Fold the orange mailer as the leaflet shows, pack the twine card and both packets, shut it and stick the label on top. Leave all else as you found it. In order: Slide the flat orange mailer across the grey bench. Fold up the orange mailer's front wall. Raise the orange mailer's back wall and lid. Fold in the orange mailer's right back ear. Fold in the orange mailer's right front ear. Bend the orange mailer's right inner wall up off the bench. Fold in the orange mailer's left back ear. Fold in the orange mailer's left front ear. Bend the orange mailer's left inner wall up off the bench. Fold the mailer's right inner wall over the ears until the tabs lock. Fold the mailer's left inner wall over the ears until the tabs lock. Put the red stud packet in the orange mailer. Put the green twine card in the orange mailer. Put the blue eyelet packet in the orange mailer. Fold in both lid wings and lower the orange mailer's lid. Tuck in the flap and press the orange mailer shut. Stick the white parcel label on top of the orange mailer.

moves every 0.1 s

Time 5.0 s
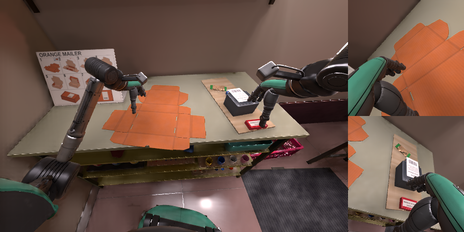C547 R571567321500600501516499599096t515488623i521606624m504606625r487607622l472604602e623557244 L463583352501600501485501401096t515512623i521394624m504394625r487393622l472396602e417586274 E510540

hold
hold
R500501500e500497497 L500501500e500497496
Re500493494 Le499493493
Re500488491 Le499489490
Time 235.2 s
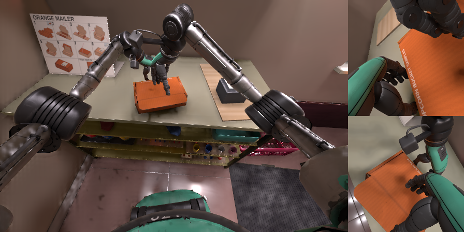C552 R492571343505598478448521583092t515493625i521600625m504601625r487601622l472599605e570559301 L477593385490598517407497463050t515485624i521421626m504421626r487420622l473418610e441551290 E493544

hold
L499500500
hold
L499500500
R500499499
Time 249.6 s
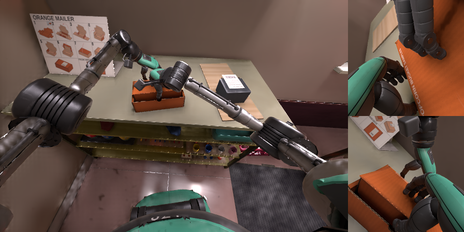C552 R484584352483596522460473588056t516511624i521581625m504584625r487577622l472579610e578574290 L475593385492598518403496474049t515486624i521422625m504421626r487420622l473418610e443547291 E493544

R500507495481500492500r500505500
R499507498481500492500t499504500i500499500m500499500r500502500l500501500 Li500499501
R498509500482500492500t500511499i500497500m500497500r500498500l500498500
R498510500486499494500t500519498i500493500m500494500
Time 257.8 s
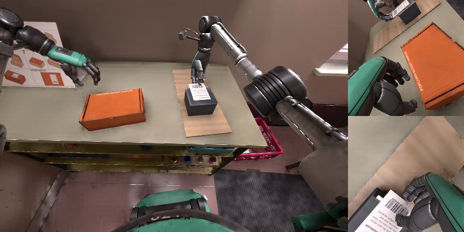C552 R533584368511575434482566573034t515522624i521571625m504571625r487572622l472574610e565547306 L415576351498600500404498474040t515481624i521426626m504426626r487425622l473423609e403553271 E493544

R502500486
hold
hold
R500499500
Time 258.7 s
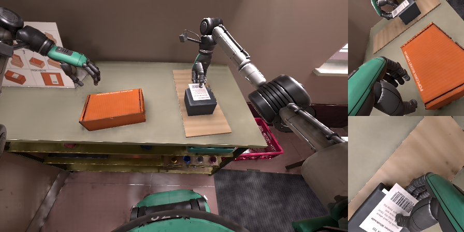C552 R533585364511574434482567572032t515523624i521570625m504570625r487571622l472574610e569550304 L415576351498600500404498474040t515481624i521426626m504426626r487425622l473423609e403553271 E493544

R500498502
R500497502t500505500i500495500m500495500r500494500l501495500
R499497501t500504500i500495500m500495500r500494500l501495500
R499497501t500504500i500495500m500495500r500494500l500494500
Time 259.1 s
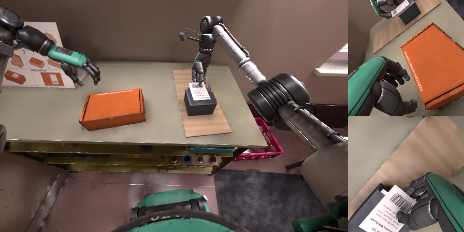C552 R533584365511574434482567572020t515529624i521564625m504564625r487563622l473568610e568549305 L415576351498600500404498474040t515481624i521426626m504426626r487425622l473423609e403553271 E493544

R500497502t500504500i500495500m500495500r500494500l500494500
R500497502t500504500i500495500m500495500r500494500l500494500
R500497501t500504500i500495500m500495500r500494500l500494500
R500497501t500504500i500495500m500495500r500494500l500494500
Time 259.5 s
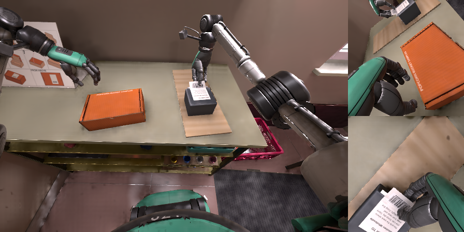C552 R533583366511574434482567572009t515534624i521558626m504558625r487555622l472560610e567548305 L415576351498600500404498474040t515481624i521426626m504426626r487425622l473423609e403553271 E493544

R500497501t500505500i500494500m500495500r500494500l500494500
R500497500t500505500i500494500m500495500l500494500
R500497499t500505500i500495500m500495500
R500497499t500505500
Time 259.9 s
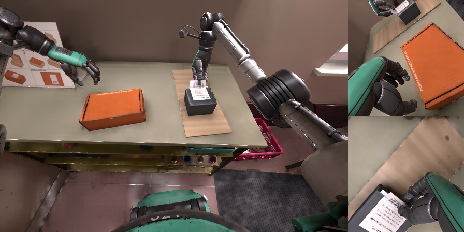C552 R533581366511575434482567572000t515538625i521552626m504552625r487551622l472554610e567547305 L415576351498600500404498474040t515481624i521426626m504426626r487425622l473423609e403553271 E493544

Rt500506498i500495498m500499499r500498499l500497499
Rt502520491i499488494m500496497r500496500l500495499
Rt504532483i498480490m501493495
Rt505535480i498478489m501491495r500498500
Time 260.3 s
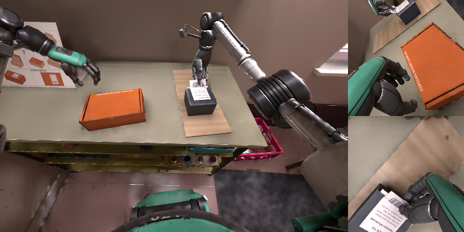C552 R533581366511574434482567572000t516542623i521552626m504551624r487547622l472549609e567547305 L415576351498600500404498474040t515481624i521426626m504426626r487425622l473423609e403553271 E493544

R500498499t504532482
R500493498504500501500
R501486497508500501500t504531483m500490495e519505496
R501478495512500502500e526505494
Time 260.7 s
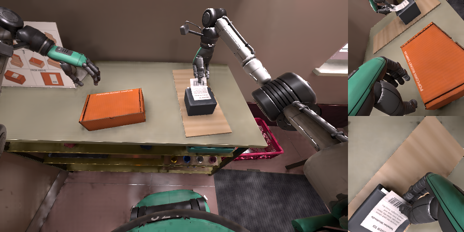C552 R533578365510579440481561577000t515543623i520552626m504551625r487547622l472549609e571548305 L415576351498600500404498474040t515481624i521426626m504426626r487425622l473423609e403553271 E493544

R501470494515500502500e529500493
R501458493516500503500e531488495 L500499500
R500449492514498503500t503524488i499481491m501492495e529475497
R494452492510494502500t503522490i499482492m501492496e517472500
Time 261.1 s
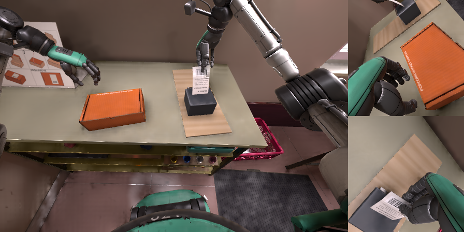C552 R533561363508590458478543588000t515543623i521552626m503551624r487547622l472549609e583544303 L415575351498600500404498474040t515481624i521426626m504426626r487425622l473423609e403553272 E493544

R488463493506488501500t503525487i499480491m501491495e504478502
R482480494502484500500t503524488i498481491e494485504
R480493495499481499500t502521490i499484492m502493496e490487505
R479500496498480498500e486489506
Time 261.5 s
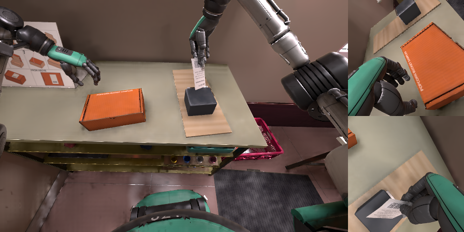C552 R527554361518591463458541581000t513543623i519550625m503552625r487547622l472549609e582537304 L415576351498600500404498474040t515481624i521426626m504426626r487425622l473423609e403553272 E493544

R479501496497480498500i499485493
R479502495497480498500
R479501495497480498500t506521491m501490495
R479501495497480498500
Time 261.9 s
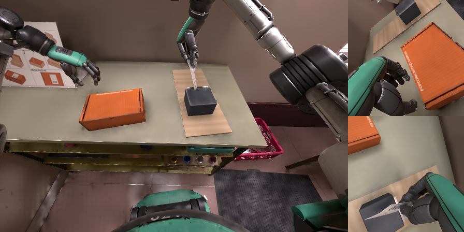C552 R519554359531589466439546565000t514543623i520550625m504552625r487547622l472549609e575534306 L415576351498600500404498474040t515481624i521426626m504426626r487425622l473423609e403553272 E493544

R479501495497480499500
R479501495498480499500
R480500495498482498500
R487500496499488499500
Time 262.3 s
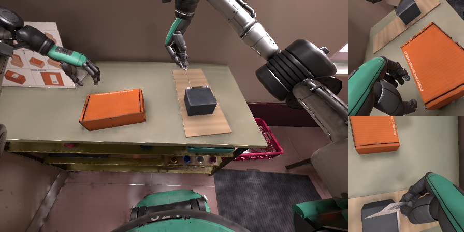C552 R511555357541587473425549545000t514543623i520550625m504552625r487547622l472549609e566533308 L415575351498600500404498474040t515481624i521426626m504426626r487425622l473423609e403553272 E493544

R495500498
hold
hold
hold
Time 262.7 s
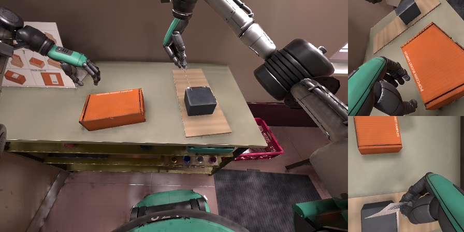C552 R510555357541587474424549543000t514543623i520550625m504552625r487547622l472549609e565533308 L415575351498600500404498474040t515481624i521426626m504426626r487425622l473423609e403553272 E493544

R492500498499492499500
R483501495498484498500
R478501494497480498500e479487501
R478500494498480498500e482482500
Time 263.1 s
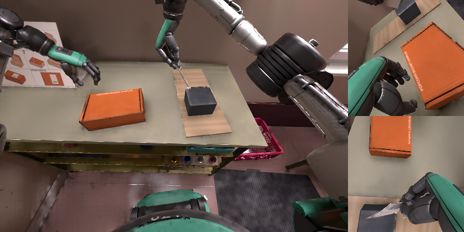C552 R504555356548585480418552525000t514543623i520550625m504552625r487547622l472549609e559530308 L415576351498600500404498474040t515481624i521426626m504426626r487425622l473423609e403553272 E493544

R480500494499480497500t505521490m501490494e483480499
R480500494500480497500t505525488i499483492m501489494e483483497
R480501494501481497500t506528486i499481491m501488493e481488498
R479501494501480497500t506529484i498480490m501487492
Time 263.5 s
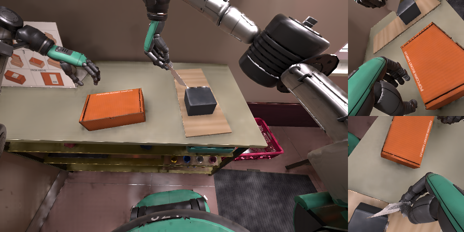C552 R496555354556583495417556502000t515543623i521550625m506552625r487547622l472549609e552523307 L415575351498600500404498474040t515481624i521426626m504426626r487425622l473423609e403553272 E493544

R479502493501480497500t505526486i498482491
R480500494501480497500t504519492i498486494m500490495
R481500494501480497500t504518492i498484493m501500501
R481501493500480497500i499483492e480493494
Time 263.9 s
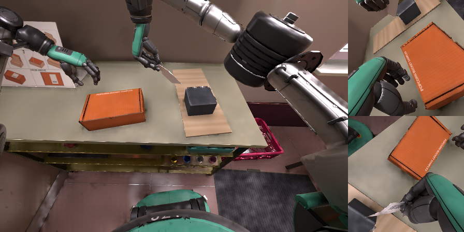C552 R488556352559580513423560479000t514544623i518552626m504546622r487547622l472549609e543522305 L415575351498600500404498474040t515481624i521426626m504426626r487425622l473423609e403553271 E493544

R480501493500480497500i501481491m501499499e480489493
R480500494501480497500t505521491i501480491e481486492
R480501494501480497500t504524488i498480490m501497498e482487491
R481501494501480497500t504527486i497479489m501496498e481490492
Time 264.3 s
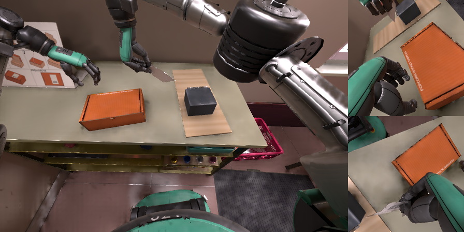C552 R480557350556577530435564459000t515544623i522551626m504547622r487547622l472549609e535517302 L415576351498600500404498474040t515481624i521426626m504426626r487425622l473423609e403553272 E493544

R481501494500481497500t505528484i497477488
R481501493500480497500i497477488m500494497
R482501493501480498500
R482501493502480498500
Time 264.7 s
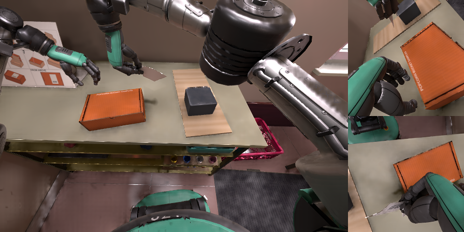C552 R472557348549575546451566444000t515545623i521551626m504546622r487547622l472549609e527516299 L415575351498600500404498474040t515481624i521426626m504426626r487425622l473423609e403553272 E493544

R482500494503480499500
R482500494503480499500i497476487m501496498
R482501494503480499500
R482501494503480499500
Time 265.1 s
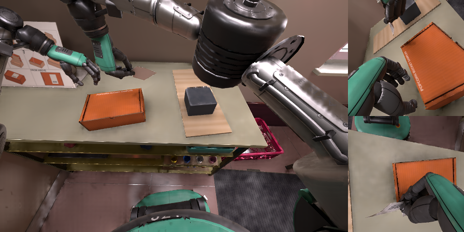C552 R464557346535571561470570435000t515545623i522551626m504546623r487547622l472549609e524516297 L415575351498600500404498474040t515481624i521426626m504426626r487425622l473423609e403553272 E493544

R482501494503480499500
R482501494504480500500
R483501494504480500500e498495499
R484501495503481499500
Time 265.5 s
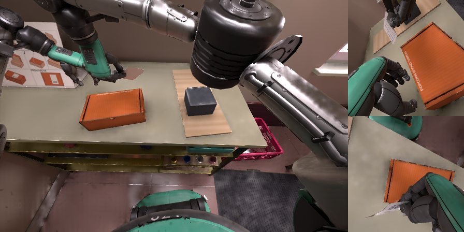C552 R456558345517568572489574433000t515545623i522551626m504546623r487547622l472549609e523517297 L415576352498600500404498474040t515481624i521426626m504426626r487425622l473423609e403554272 E493544

R483500495503480499500
R482502495503480499500
R482501495503480500500
R483501495503480499500 L503499501
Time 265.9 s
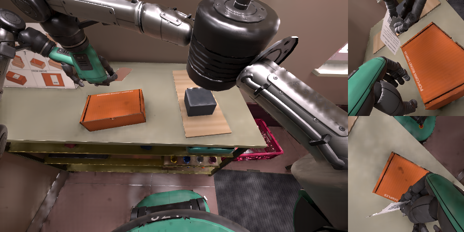C552 R448559343497565576509576436000t515545623i522551626m504546623r487547622l472549609e521517296 L415576352498600500404498474040t515481624i521426626m504426626r487425622l473423609e403554272 E493544

R483501495503480499500 L515499503499501500500
R484504495503481499500t506527485i496475487m501496498 L529499507497502500500
R491519495502488500500 L537500509497502500500
R499535492 L539500510497502499500
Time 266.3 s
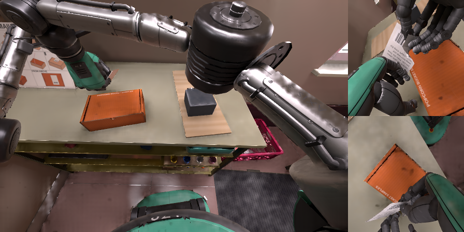C552 R442564341481562576523578442000t516545623i522551626m505547623r487547622l472549609e521518296 L426576355498600496403498476040t515481624i521426626m504426626r487425622l473423609e407554276 E493544

R504539483501500501500 L539500510497502499500
R505531475502500501500 L536499510497503499500
R505517481 L523499505
R503506492 L509499501
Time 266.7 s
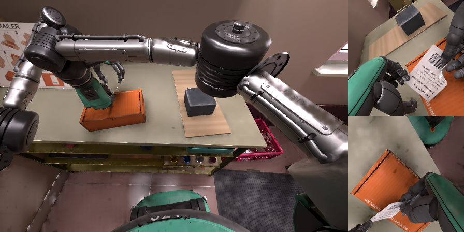C552 R444575334480560578522580444000t516545623i522551626m505547623r487547622l472549609e526524299 L438576358499600493402498479040t515481624i521426626m504426626r487425622l473423609e414552281 E493544

hold
R499500499
R500500500500501501500i496474486m500496498
R501501499498504507500
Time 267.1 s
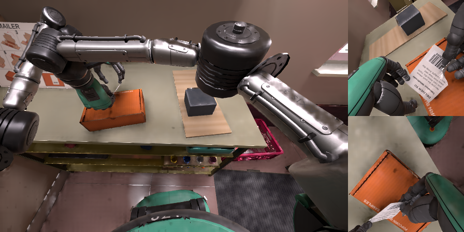C552 R444575333480560578521580443000t515545623i522551626m504547623r487547622l472549609e526524300 L438576358500600493402498479040t515481624i521426626m504426626r487425622l473423609e415553281 E493544

R501503498497507513500
R502504497496508517500
R502504497496509518500
R502504497495509518500
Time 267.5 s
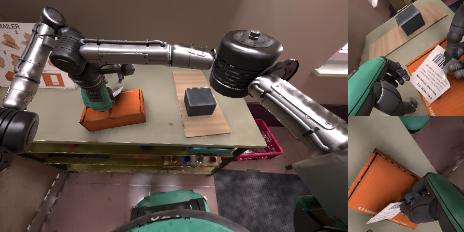C552 R444577332476559577495578438000t515545623i522551626m504546623r487547622l472549609e535527304 L438576358500600493402498479040t515481624i521426626m504426626r487425622l473423609e414553281 E493544

R501504497495509518500e525510508
R501505497496508517500i496473485m500497499e525510507
R502505497496509517500 L500499500
R502505497496509518500
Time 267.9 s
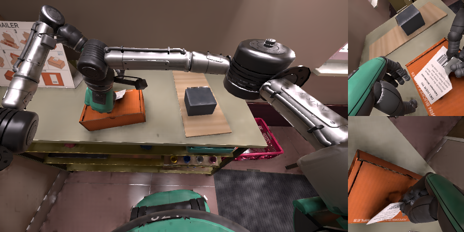C552 R445578331471558576468569435000t515545623i522551626m504546623r487547622l472549609e545531306 L438576357500600493402498479040t515481624i521426626m504426626r487425622l473423609e414552280 E493544

R501503498496508517500
R501503498497505511500
hold
hold
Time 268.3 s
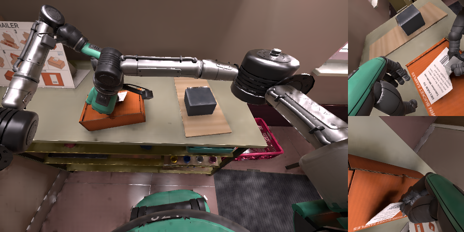C552 R445579330468556576456562435000t515545623i522551626m504546623r487547622l472549609e551536307 L438576357500600493402498479040t515481624i521426626m504426626r487425622l473423609e414552281 E493544

hold
R501502499498500502500 L502502492e492506493
R502504498496501503500 L505504483500499500500
R502506497 L506507475
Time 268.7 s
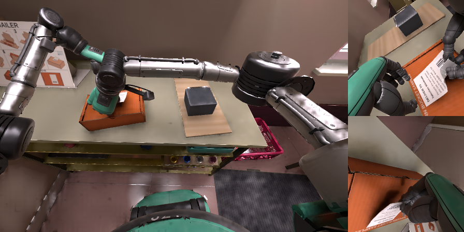C552 R445580330467558574454559433000t515545623i522551626m504546623r487547622l472549609e553537307 L439577353500600493402498478040t515481624i521426626m504426626r487425622l473423609e412555278 E493544

R501507497499500501500 L506508472
R500508497 L505509472
R500507498 L505510475
R500504499t507527486i496472484m501498499 L504512484499500500500
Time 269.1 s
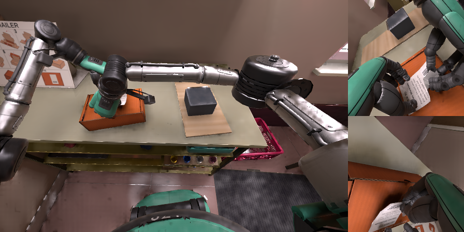C552 R445583329466558574454558433000t515545623i522551626m504546623r487547622l472549609e553539307 L442581343500600493402498478040t515481624i521426626m504426626r487425622l473423609e406563269 E493544

L502514493
R500501502 L500516498
L500518499
R500500501 L500517500
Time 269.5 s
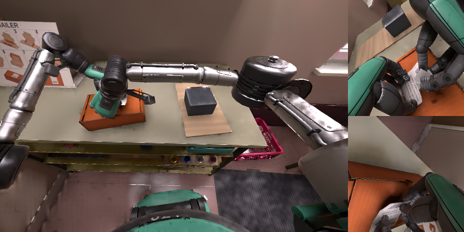C552 R445584329467558574454558433000t516545623i522551626m505547623r487547622l472549609e553539307 L442587342500600493402499478040t515481624i521426625m504426626r487425622l473423609e406566266 E493544

L500515500
L500512500
Lm500499500
R499497500500500500500 L499511500t500499500i500496500
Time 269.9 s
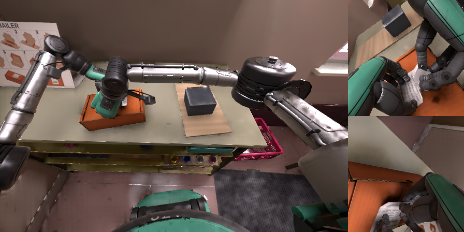C552 R445584330466558574454558433000t516545623i522552626m505546623r487547622l472549609e553539307 L442588342501600494402499478039t515482624i521428625m504427625r487425622l473423609e406567266 E493544

hold
Rt504521490i497477489m500500499 Li500495501m500498501
Rt501507497i499492497m500500499
R499497500t500499500i500501500m500501500
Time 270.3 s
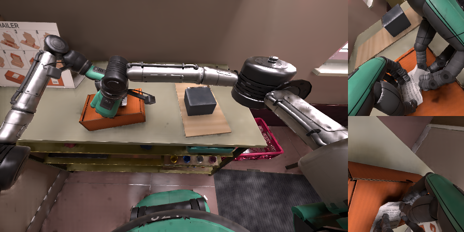C552 R445584330467559574453558433000t517544623i522553626m505546623r487547622l472549609e553539307 L442588342500600493402499478039t515481624i521428625m504427624r487425622l473423609e406567266 E493544

R499496499t500498500m500501500r500502500l500502500 Li499494501
R499496499t500498500i499501499m500502500r500503500l500503500 Li499494501m500497501
R499496499t499497500i499501499m500503500r500504500l500504500 Lm500497502
R499496499t499493500i500505499m500508500r500507500l500507500 Li499493501
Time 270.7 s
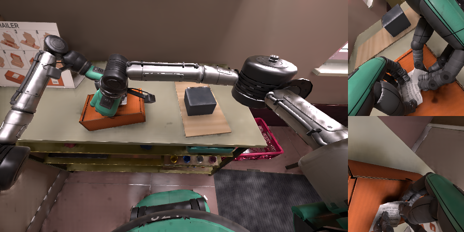C552 R445583330467558574453558433000t517543623i523557627m504549623r487550622l472552609e553539307 L442588342500600494402499478039t515481624i521427625m504427624r487425622l473423609e406567266 E493544

R499496498t498485501i500512500m500514502r500513500l500513500
R498496497t497479501i500515499m500520502r500517501l500515501 Li500493501m500496502
R498495497t498485501i499511497m500518501r500512500l500510501
R498495496t500495501i498507497m500507501r500507500l500507500 Lt501498500
